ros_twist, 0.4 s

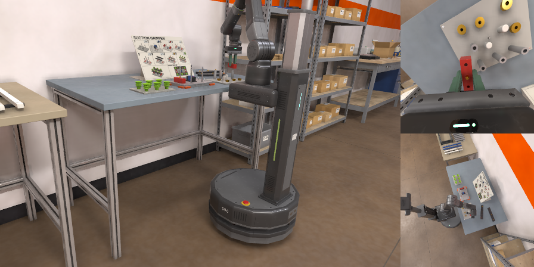R 419 -206 954, 0 -1 -100, 36 93 -1, 23. Base. Camera -880 1415 1153, 66 -68 -33, -70 -71 5

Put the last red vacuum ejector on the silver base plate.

twist: {linear: {x: -0.014, y: 0.229, z: 0.005}, angular: {x: 0.01, y: -0.01, z: 0.24}}
gripper: {position: 0.000}
cmd_vel: {linear: {x: 0.000, y: 0.000}, angular: {z: 0.000}}
